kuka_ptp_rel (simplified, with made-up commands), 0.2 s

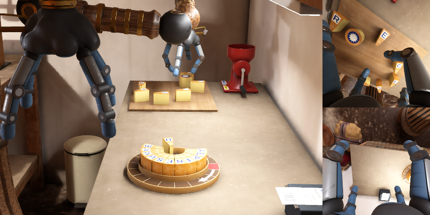R joints 38 106 -84 83 106 -98 -43, 757 -198 311, 0 0 -100, 0 100 0, 195, tips 0 -110 179, 109 0 179, 0 109 179, -109 0 179. L joints 30 84 84 99 -84 -97 77, 224 850 116, -1 1 -100, 90 44 0, 68, tips 0 44 179, 146 0 157, 0 -44 179, -144 0 160. Torso joints 271. Base. Camera 1370 -680 573, -60 73 -31, 77 64 1

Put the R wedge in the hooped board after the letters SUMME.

L: PTP_REL {A1 7.61, A2 0.60, A3 -0.20, A4 -8.77, A5 0.32, A6 0.33, A7 1.60}
L: GRIP(68.2)
